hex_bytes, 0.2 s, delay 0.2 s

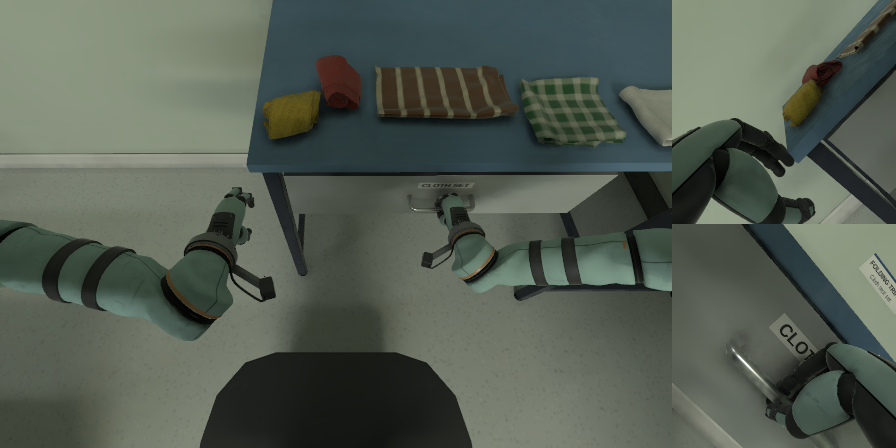R 235 609 348, 0 87 50, 0 -50 87, 0, tips 13 35 103, 18 43 104, 2 40 103. L -152 464 248, 0 90 44, 0 44 -90, 34, tips 13 -16 104, 18 -63 106, 3 -62 106. Base. Head 0 52. Camera 1293, 0 89 45, 100 0 0

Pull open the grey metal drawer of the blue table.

7F47A47CA800800800FFF800800800800800800800800800800800800800800800949800800800800800800800800800800800800800800
